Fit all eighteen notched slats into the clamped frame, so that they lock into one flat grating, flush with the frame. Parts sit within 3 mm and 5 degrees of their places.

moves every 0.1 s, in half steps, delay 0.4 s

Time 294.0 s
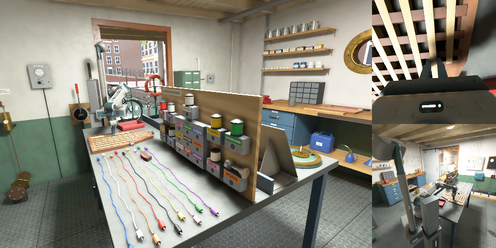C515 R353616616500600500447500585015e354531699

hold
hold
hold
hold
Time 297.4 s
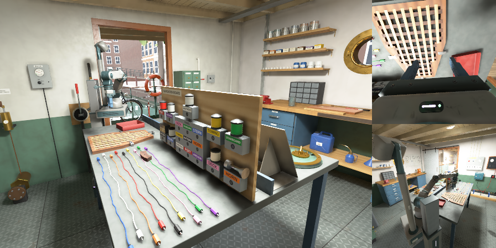C515 R352557619500600500447500585079e349502707

hold
hold
hold
hold
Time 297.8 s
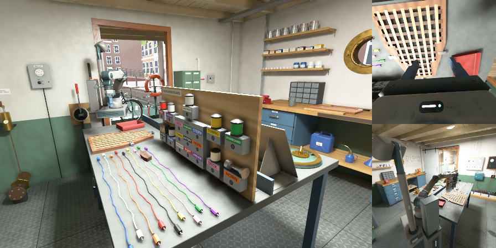C515 R352557619500600500447500585079e349502707

done
